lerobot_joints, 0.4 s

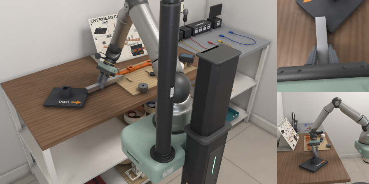R joints 10 48 1 98 42 54 43, 561 40 31, -6 57 -82, 99 11 0, 25. Torso joints 492. Base. Camera -552 616 809, 66 -50 -56, -61 -79 -1
{"j1.pos": 10.0, "j2.pos": 47.9, "j3.pos": 1.1, "j4.pos": 97.5, "j5.pos": 42.2, "j6.pos": 53.6, "j7.pos": 43.2, "grip.pos": 22, "t1.pos": 491.9, "forward.pos": 0.0, "left.pos": 0.0, "turn_left.pos": 0.0}

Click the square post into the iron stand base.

{"j1.pos": 3.4, "j2.pos": 36.8, "j3.pos": -1.2, "j4.pos": 101.7, "j5.pos": 38.0, "j6.pos": 49.5, "j7.pos": 48.5, "grip.pos": 1, "t1.pos": 492.0, "forward.pos": 0.0, "left.pos": 0.1, "turn_left.pos": 0.0}
